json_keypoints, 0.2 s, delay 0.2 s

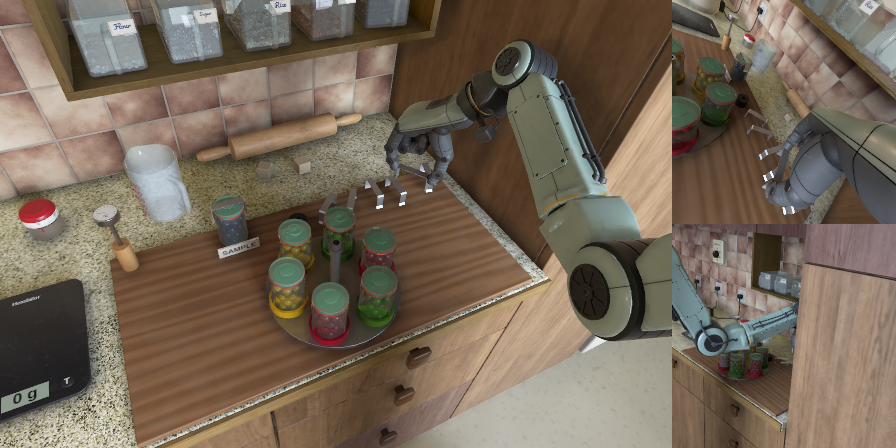R 653 -137 127, 1 -1 -100, 87 49 1, 37, tips 20 17 148, 20 93 150, 8 53 77, -13 50 69. Base. Camera 185 336 654, 58 -38 -73, -51 -86 4
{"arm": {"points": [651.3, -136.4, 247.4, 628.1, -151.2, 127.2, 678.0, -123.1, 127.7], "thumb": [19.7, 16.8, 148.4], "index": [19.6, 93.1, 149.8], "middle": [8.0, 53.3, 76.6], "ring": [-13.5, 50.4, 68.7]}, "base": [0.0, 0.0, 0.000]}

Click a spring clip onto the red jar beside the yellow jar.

{"arm": {"points": [583.5, -60.9, 270.1, 569.2, -76.4, 150.1, 598.4, -46.1, 150.1], "thumb": [21.7, 44.0, 143.5], "index": [22.8, 67.0, 144.8], "middle": [8.0, 53.8, 76.1], "ring": [-13.5, 51.3, 66.9]}, "base": [-0.1, 0.0, 0.000]}
